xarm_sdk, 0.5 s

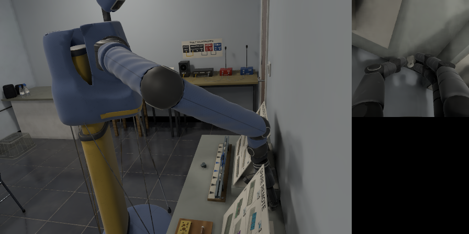R 669 -626 35, 19 -7 -98, -4 100 -8, 20, tips 0 -22 177, 15 20 178, -15 20 178. Base. Camera 273 -1456 798, 5 93 -37, 99 -9 -10
arm.set_servo_cartesian([668.9, -626.2, 35.1, -175.4, 10.5, -177.0])
arm.set_gripper_position(110)
arm.move_thumb(0.0, -21.9, 176.7)
arm.move_index(15.2, 20.5, 178.1)
arm.move_middle(-15.2, 20.2, 177.9)
base.move(0.0, 0.0, 0.0)

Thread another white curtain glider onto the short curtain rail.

arm.set_servo_cartesian([669.3, -625.9, 33.9, -175.4, 10.6, -177.0])
arm.set_gripper_position(43)
arm.move_thumb(0.0, -15.1, 176.7)
arm.move_index(15.2, 13.9, 178.1)
arm.move_middle(-15.2, 13.6, 177.9)
